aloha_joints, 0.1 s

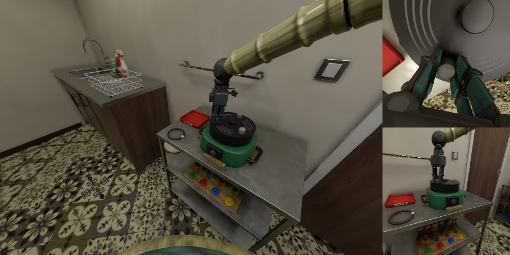R joints 147 13 35 102 147 59 126, 704 -40 177, 0 1 -100, -99 -12 0, 26. Torso joints 466. Camera 136 12 529, 79 11 -60, 14 -99 0
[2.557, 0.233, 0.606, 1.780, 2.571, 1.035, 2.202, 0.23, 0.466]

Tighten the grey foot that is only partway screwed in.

[2.608, 0.144, 0.508, 1.773, 2.707, 0.994, 2.581, 0.15, 0.466]
